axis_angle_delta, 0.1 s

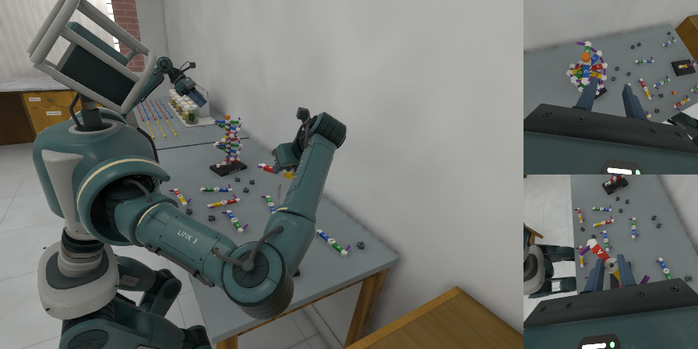R 410 -246 1112, 11 71 -70, 99 -16 0, 24. L 480 413 1131, 55 -46 -70, -64 -77 0, 44. Base. Camera -11 -743 1429, 52 72 -46, 82 -56 4

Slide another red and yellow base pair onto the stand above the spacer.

right position: 0.0 0.0 0.1; gripper: 1.5
left position: 0.0 0.0 0.0; rotation: 0.10 -0.94 0.33 0.1
base: 1.5 0.6 -4.9
